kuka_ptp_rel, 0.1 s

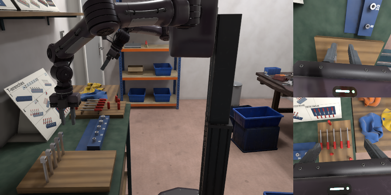R joints 40 59 -41 114 -67 -37 109, 544 -234 275, 56 10 -82, 18 -98 0, 110. L joints 89 42 -117 79 -63 5 48, 531 283 149, -1 0 -100, -98 -17 1, 31. Torso joints 915. Base. Camera 71 1086 568, 15 -93 -34, -99 -16 -1

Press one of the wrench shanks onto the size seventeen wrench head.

L: PTP_REL {A1 -0.06, A2 0.75, A3 -0.32, A4 -1.85, A5 0.19, A6 0.90, A7 -2.36}
